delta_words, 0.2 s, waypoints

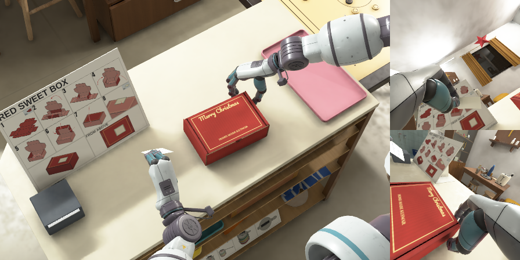R 181 1573 1060, -9 98 -19, -92 -1 39, 50, tips 22 23 153, 30 93 154, 6 93 154. L -109 1449 763, -37 50 78, 21 86 -46, 0, tips 21 -50 153, 25 -65 155, 8 -56 78. Base. Camera 1627, 1 86 51, 100 -1 0

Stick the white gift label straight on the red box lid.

R right 2 up 25 away 5 open 1t500501500i500500500m500499500 L right 48 away 31 cw 3t505489497i501510497m500500500 B500500500
